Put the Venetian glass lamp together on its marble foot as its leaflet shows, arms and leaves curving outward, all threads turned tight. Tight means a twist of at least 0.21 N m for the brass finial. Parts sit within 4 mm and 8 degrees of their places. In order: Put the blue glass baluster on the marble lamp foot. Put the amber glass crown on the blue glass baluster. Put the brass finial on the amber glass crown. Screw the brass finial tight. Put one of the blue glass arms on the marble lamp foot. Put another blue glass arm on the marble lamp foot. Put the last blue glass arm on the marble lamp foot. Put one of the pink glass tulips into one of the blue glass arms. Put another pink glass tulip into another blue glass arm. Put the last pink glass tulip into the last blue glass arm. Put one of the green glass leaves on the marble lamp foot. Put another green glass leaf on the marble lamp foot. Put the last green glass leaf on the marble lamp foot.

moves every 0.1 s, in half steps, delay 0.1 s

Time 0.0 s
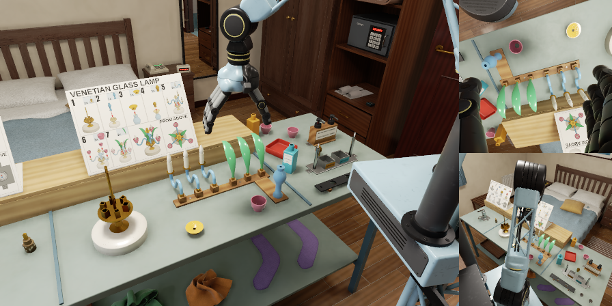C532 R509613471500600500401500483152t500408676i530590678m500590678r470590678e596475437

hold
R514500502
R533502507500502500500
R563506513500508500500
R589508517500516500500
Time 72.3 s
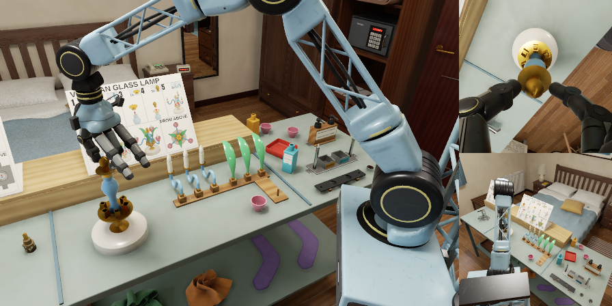C532 R417627440500600500586500449040t500467676i530624657m500530678r470624657e525516426

Rt500510500m500490500
R500500500500504502500t500505500m500497500
R500500502500526502500t500505499i500499501m500494499r500499501
R500500500500552500500t500508497i500494505m500488496r500496503
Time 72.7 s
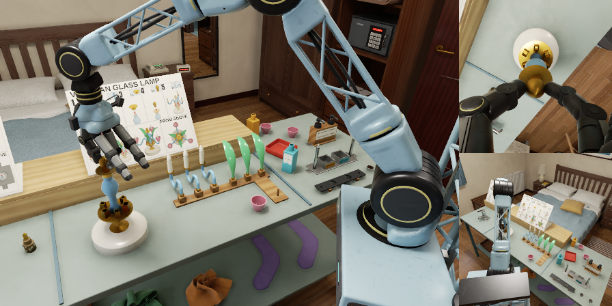C532 R417627440499600500585501447026t500474676i530624657m500523678r470624657e525516425

R500500498500574500500t500512496i500493506m500481493r500492507
R500500498500586500500i500492506r500493506
R500500498500592500500t500512496i500492506m500481493r500492506
R498500500500594500500i500492506m500482493r500491506
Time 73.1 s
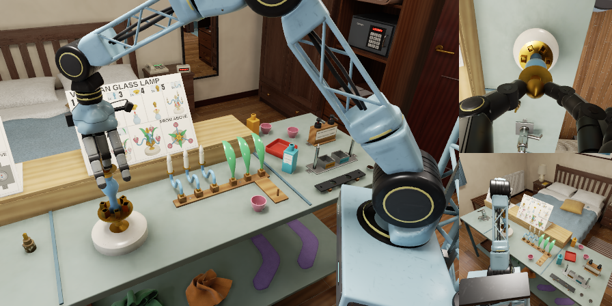C532 R417628440500600500543501410022t500476676i530616664m500521678r470617663e524516421

R498500500500594500500i500492505r500493505
R498500500500594500500i500492505r500492505e487502466
R498500500500594500500i500492505r500492505
R498500498500592500500i500492505
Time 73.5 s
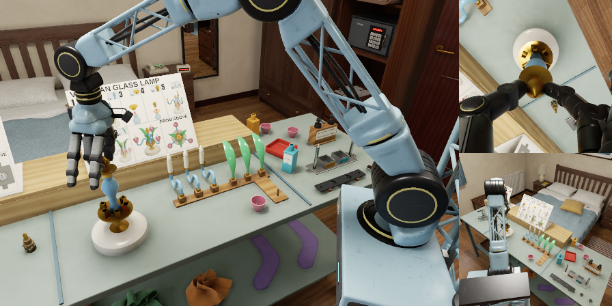C532 R417628440500600500475500403022t500476676i530607670m500521678r470607671e522516415

R498500500500592500500i500492504r500495503
R498500500500594500500
R498500500500594500500i500495502
R498500500500592500500
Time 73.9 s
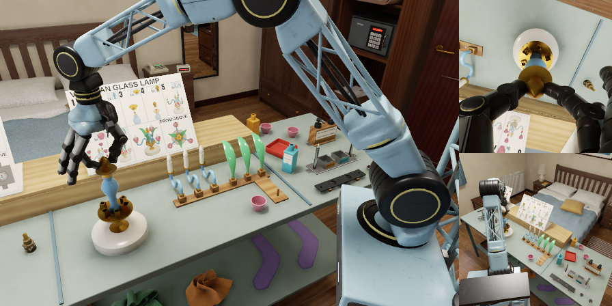C532 R417628440501600500419500441022t500476676i530598675m500521677r470601674e520516409

R498500500502592500500
R498500500502594500500e491504463
R500500500500594502500
R500500500500594502500
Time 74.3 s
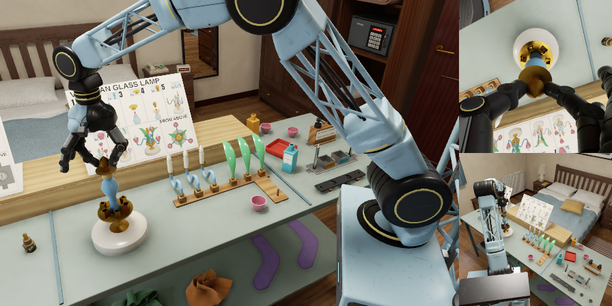C532 R417628440501600500400501505022t500476676i530596676m500521677r470600674e518517402

R500500502500592500500
R500500502500592500500
R500500502500594500500
R500500502500594500500e489510463
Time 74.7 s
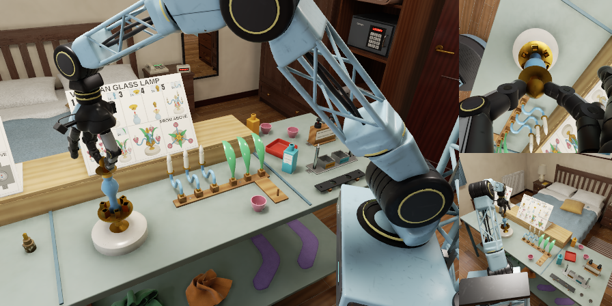C532 R417628440500600500426500567022t500476676i530596676m500521677r470600674e516518397

R500500502502594500500
R500500500502592502500
R502500502500592502500
R502500502500594500500
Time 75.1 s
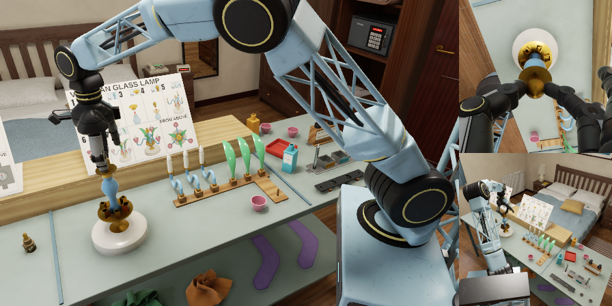C532 R417628440499600500485500599022t500476676i530596676m500521677r470600674e513520389

R500500502500594500500
R500500502500594500500
R502500502500594500500e487518466
R500500500500592500500
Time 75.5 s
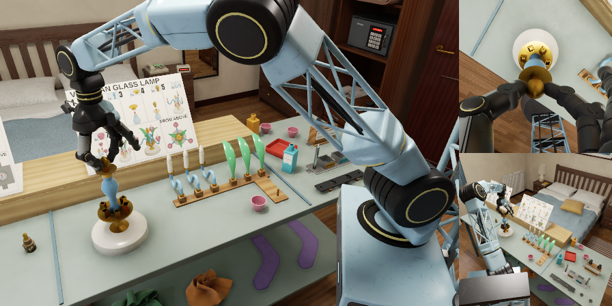C532 R417628441499600500552500586022t500476676i530596676m500521677r470600674e511523383

R502500500500592500500
R502500500500592500500
R500500500500582500500
R500500500500566500500e488520475
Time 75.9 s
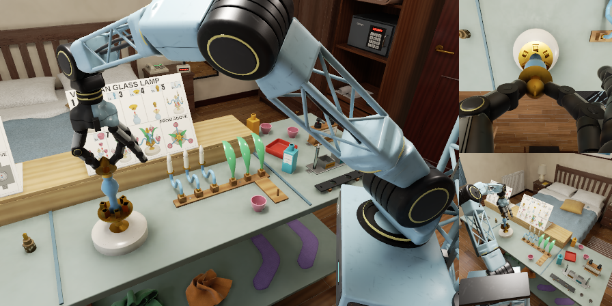C532 R417628441499600500591501542022t500476676i530596676m500521677r470600674e508526377

R500500500500538500500
hold
hold
hold
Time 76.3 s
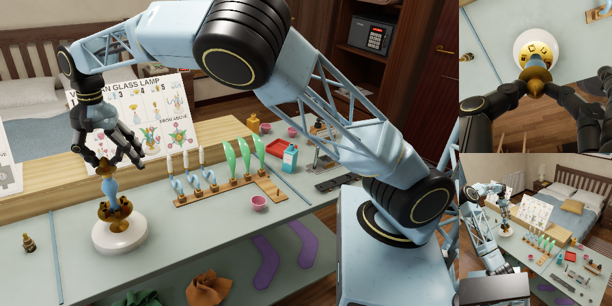C532 R417628441499600500599501512022t500476676i530596676m500521677r470600674e507529373

R500500502500500500500t500506498m500491497
Rt500499500m500499500
Rm500501500
R500500500500496500500t500499500
R500500500500474500500m500501500
R500500500500448500500t500499500
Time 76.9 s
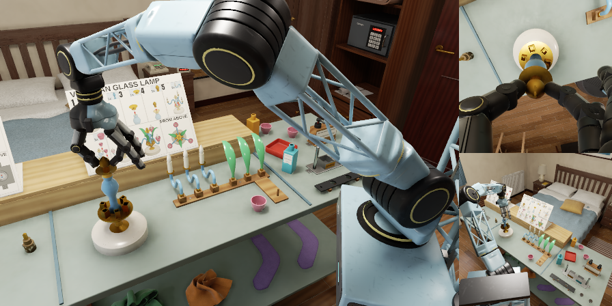C532 R417628441499600500599501515026t500474676i530596676m500523678r470600674e507529373

R502498502500426500500t500495500i500502499m500505500r500502499
R502498500500412500500t500492500i500514492m500507500r500512492
R500498502500408500500t500494500i500517491r500518488e512482529
R498500500500406500500t500497500i500516490m500503500r500517487
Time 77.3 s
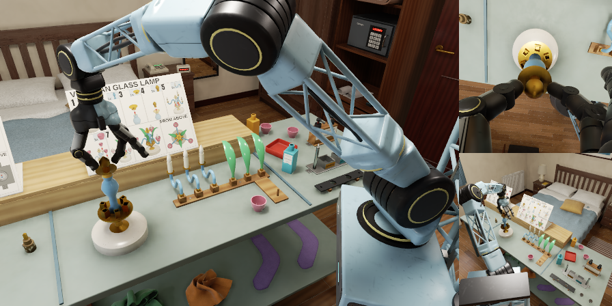C532 R417628441499600500576500565036t500469676i530603672m500529678r470607670e509525379

R500500500500406500500i500514490r500512491
R502498500500408500500i500512491r500507494
R500498500500408500500i500509493r500504496
R500500500500406500500
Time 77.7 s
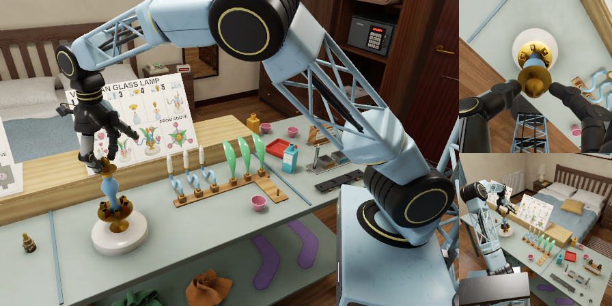C532 R417628441500600500518500598040t500467676i530622659m500530678r470623659e512522385

R500500498500406500500r500505496
R500498500500408500500i500503497r500505496e510490525
R500498500500408500500
R498500498500408500500
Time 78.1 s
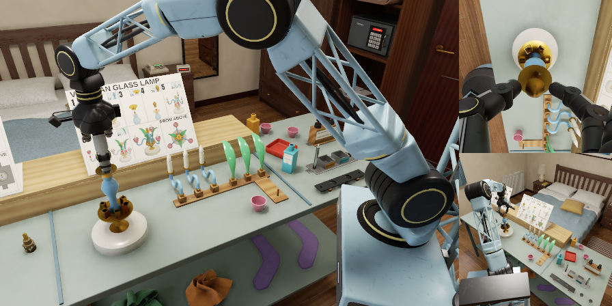C532 R417628441500600500459500591040t500467676i530622660m500530678r470623659e514519392

R500500500500408500500
R502498502500408498500
R500500500500406498500
R500500498498406500500
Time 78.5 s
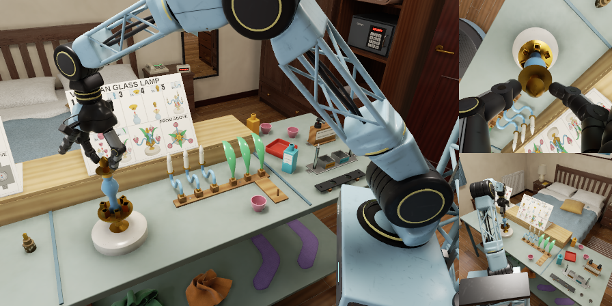C532 R417628440500600500407500537040t500467676i530622659m500530678r470625657e516518398

R500500498498408500500
R502500500500408500500
R500500500500408500500e507496523
R500500500500408500500
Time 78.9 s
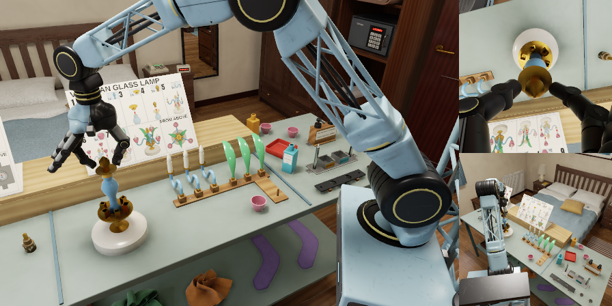C532 R417628440500600500405500469040t500467676i530622659m500530678r470625657e519516405

R500500500500408500500
R500500502500406500500
R502500502498406500500
R502500500498408500500
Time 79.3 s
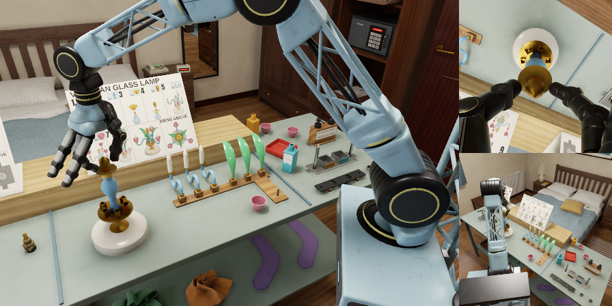C532 R417628440500600500446500416040t500467676i530622659m500530678r470625657e520516410

R502500500500408500500
R500500500500408500500
R500498500500408502500
R502498502500406502500e509500523
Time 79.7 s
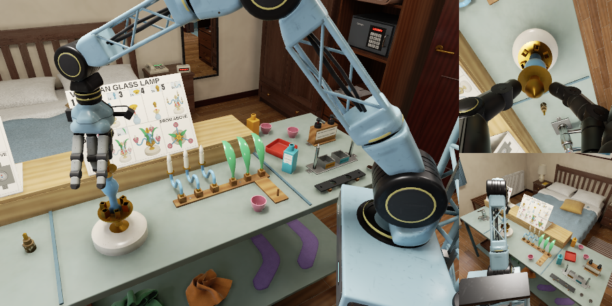C532 R417628440500600500511500401040t500467676i530622659m500530678r470625657e522516417

R502498502500406500500
R500500500500410500500
R500500500500420500500
R502500502500434500500
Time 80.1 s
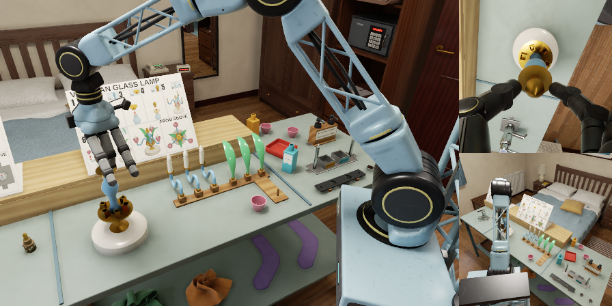C532 R417628440500600500571500429040t500467676i530622659m500530678r470625657e524516422

R500500500500462500500
R500500500500486500500
hold
hold
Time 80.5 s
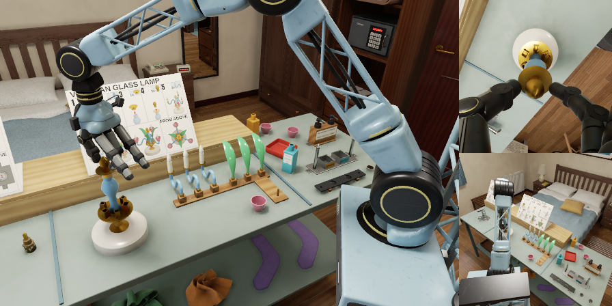C532 R417628440500600500586500449040t500467676i530622659m500530678r470625657e525516426

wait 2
R498500500t500504500i500502498m500497500
R498500498500502500500t500507500m500493500
Rt500510500m500490500
R500500500500504500500t500511500i500503497m500489500
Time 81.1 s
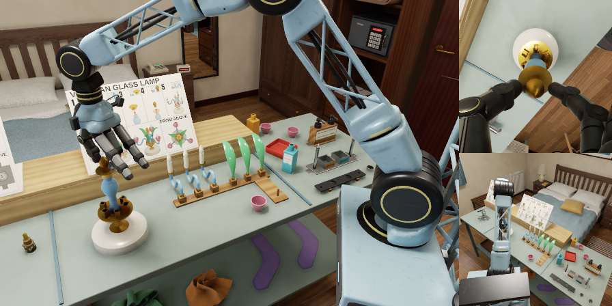C532 R417628440500600500585500448034t500470676i530622660m500527678r470625657e525516426

R500500500500526502500t500505499i500502498m500493498r500499501
R500500500500552500500t500511496i500499500m500483493r500496503
R500502500500574500500t500518492i500496503m500472487r500492507
R500502500500588500500t500519491i500494505m500471486r500493506
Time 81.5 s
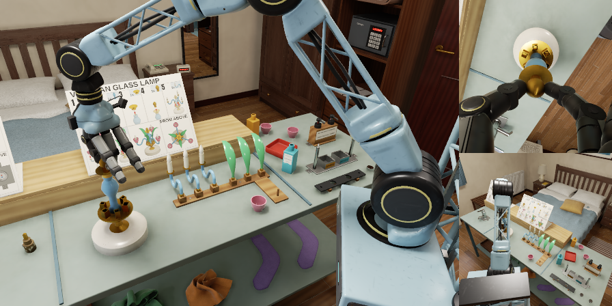C532 R417628440499600500574501433023t500475676i530619662m500522678r470623658e524516424

R500500500500592500500t500521492i500495504m500469486r500492506
R500500498500592498500i500496502r500492506
R500500498500592498500i500497502r500492505e489500465
R500500498500592500500i500497502r500492505
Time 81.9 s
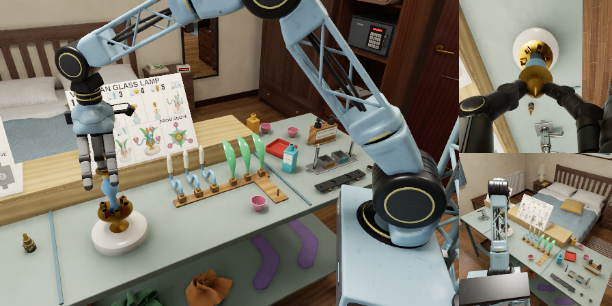C532 R417628440500600500518500402021t500476675i530611668m500521677r470613666e523516418

R500500498500592500500i500494504r500493505
R498500498500592500500i500496503r500492505
R498500498500592500500i500498501r500496502
R498500498500592500500r500501499
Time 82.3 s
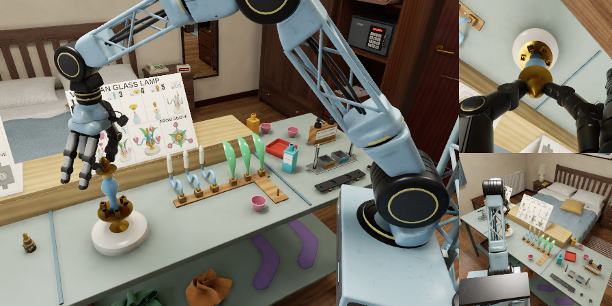C532 R417628440500600500452500412021t500476676i530606672m500521677r470605672e521516412

R498500498500592500500i500501499r500499500
R498500498500592500500i500498501r500497501
R498500498500592500500e489504465
R498500498500592500500i500496502r500496502
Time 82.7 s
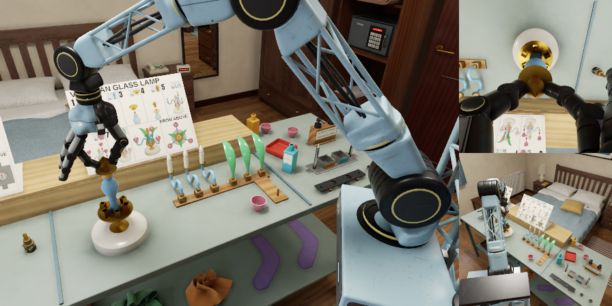C532 R417628440500600500411500454021t500476676i530606672m500521677r470602673e519517406

R498500498502592500500r500495502
R500500500502592500500
R500500500500592502500i500497501
R498500500500592502500
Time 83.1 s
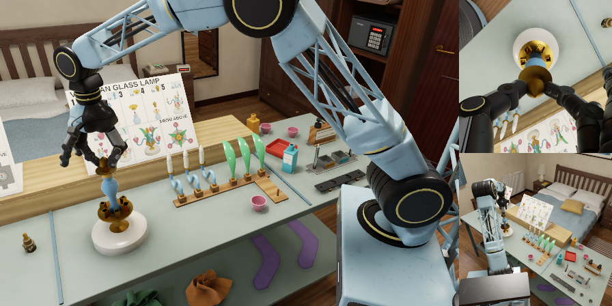C532 R417628440501600500404501529021t500476676i530601674m500521677r470595676e517518399

R498500500500592500500i500497501
R498500500500592500500i500496502
R498500500500592500500e489510463
R500500500500592502500
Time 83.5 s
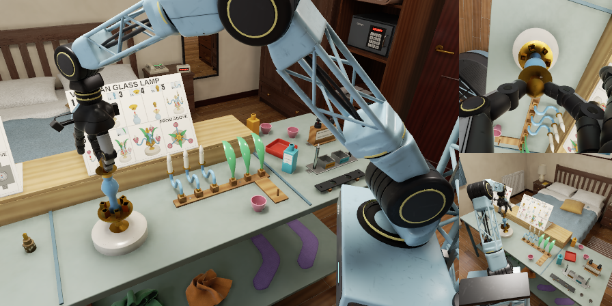C532 R417628441500600500443500582021t500476676i530597675m500521677r470595676e515519394

R498500500500592502500
R498500502500586500500
R498500502500576500500
R498500502500562500500
